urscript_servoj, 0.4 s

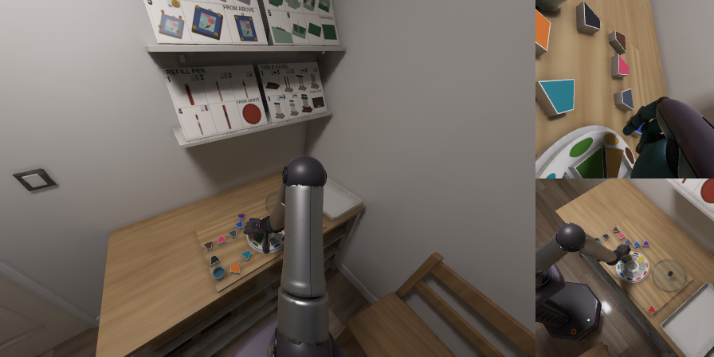R joints 35 46 11 112 -72 -26 -9, 538 -126 70, 31 -26 -91, 65 76 1, 38, tips 15 11 124, 15 83 126, 6 44 73, -10 41 64, -22 40 57. Torso joints 729. Base. Camera 18 108 831, 69 -41 -59, -51 -86 0
servoj([0.6025, 0.8115, 0.1852, 1.9486, -1.2634, -0.4460, -0.1589])
rq_move(155)
set_thumb([0.015, 0.011, 0.124])
set_index([0.015, 0.083, 0.126])
set_middle([0.006, 0.044, 0.073])
set_ring([-0.010, 0.041, 0.064])
set_little([-0.022, 0.040, 0.057])
set_torso([0.729])
set_base([0.000, 0.000, 0.0000])

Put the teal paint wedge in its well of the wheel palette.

servoj([0.5489, 0.7510, 0.2027, 2.0225, -0.8159, -0.2751, 0.1445])
set_thumb([0.015, 0.010, 0.124])
set_ring([-0.010, 0.041, 0.066])
set_little([-0.022, 0.040, 0.059])
